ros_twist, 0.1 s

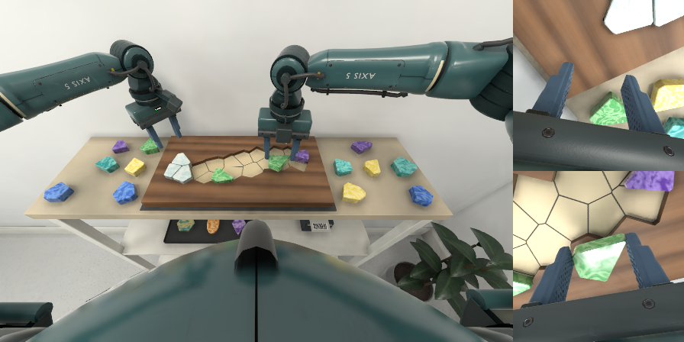R 452 -61 77, -1 0 -100, -10 -99 0, 55. L 531 256 65, 0 0 -100, -75 66 0, 51. Base. Head 0 50. Camera 106 0 423, 64 0 -77, 0 -100 0

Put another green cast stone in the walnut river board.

right_twist: {linear: {x: 0.056, y: 0.196, z: 0.000}, angular: {x: -0.02, y: -0.01, z: -1.37}}
right_gripper: {position: 0.047}
left_twist: {linear: {x: 0.021, y: 0.294, z: -0.002}, angular: {x: 0.04, y: 0.01, z: -0.21}}
left_gripper: {position: 0.051}
cmd_vel: {linear: {x: 0.000, y: 0.000}, angular: {z: 0.00}}
head: {pan: 0.00, tilt: 0.00}
